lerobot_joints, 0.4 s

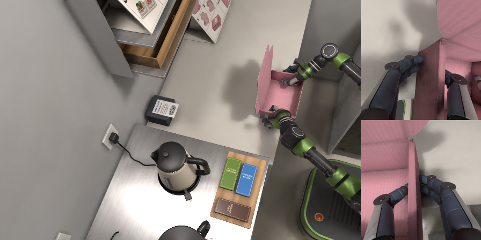R joints 32 -5 99 59 -87 37, 539 -330 28, 74 3 -67, 5 -100 0, 3, tips 0 -18 142, 12 2 145, -12 2 145. L joints -27 1 92 53 -40 89, 556 -90 27, 56 -29 -77, 4 -92 38, 6, tips 0 17 143, 12 -3 145, -12 -8 145. Torso joints 624. Base. Camera 471 605 1386, 30 -36 -88, -91 -38 -16
{"right_j1.pos": 32.4, "right_j2.pos": -4.9, "right_j3.pos": 99.1, "right_j4.pos": 58.7, "right_j5.pos": -86.6, "right_j6.pos": 36.7, "right_grip.pos": 3, "right_thumb_x.pos": 0.0, "right_thumb_y.pos": -18.0, "right_thumb_z.pos": 142.2, "right_index_x.pos": 11.5, "right_index_y.pos": 2.4, "right_index_z.pos": 145.4, "right_middle_x.pos": -11.5, "right_middle_y.pos": 2.4, "right_middle_z.pos": 145.1, "left_j1.pos": -27.4, "left_j2.pos": 1.5, "left_j3.pos": 91.6, "left_j4.pos": 53.0, "left_j5.pos": -40.3, "left_j6.pos": 89.0, "left_grip.pos": 5, "left_thumb_x.pos": 0.0, "left_thumb_y.pos": 17.1, "left_thumb_z.pos": 142.8, "left_index_x.pos": 11.5, "left_index_y.pos": -3.3, "left_index_z.pos": 144.8, "left_middle_x.pos": -11.5, "left_middle_y.pos": -8.3, "left_middle_z.pos": 145.0, "t1.pos": 624.4, "forward.pos": 0.0, "left.pos": 0.0, "turn_left.pos": 0.0}

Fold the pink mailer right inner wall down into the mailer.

{"right_j1.pos": 30.3, "right_j2.pos": -3.8, "right_j3.pos": 100.0, "right_j4.pos": 55.8, "right_j5.pos": -88.0, "right_j6.pos": 42.5, "right_grip.pos": 0, "right_thumb_x.pos": 0.0, "right_thumb_y.pos": -4.0, "right_thumb_z.pos": 136.2, "right_index_x.pos": 11.5, "right_index_y.pos": -12.4, "right_index_z.pos": 137.9, "right_middle_x.pos": -11.5, "right_middle_y.pos": -13.1, "right_middle_z.pos": 136.6, "left_j1.pos": -33.4, "left_j2.pos": 3.2, "left_j3.pos": 92.5, "left_j4.pos": 29.6, "left_j5.pos": -40.9, "left_j6.pos": 102.9, "left_grip.pos": 0, "left_thumb_x.pos": 0.0, "left_thumb_y.pos": 0.6, "left_thumb_z.pos": 134.5, "left_index_x.pos": 11.5, "left_index_y.pos": 6.4, "left_index_z.pos": 140.3, "left_middle_x.pos": -11.5, "left_middle_y.pos": 9.8, "left_middle_z.pos": 136.5, "t1.pos": 624.1, "forward.pos": 0.1, "left.pos": 0.0, "turn_left.pos": 0.0}
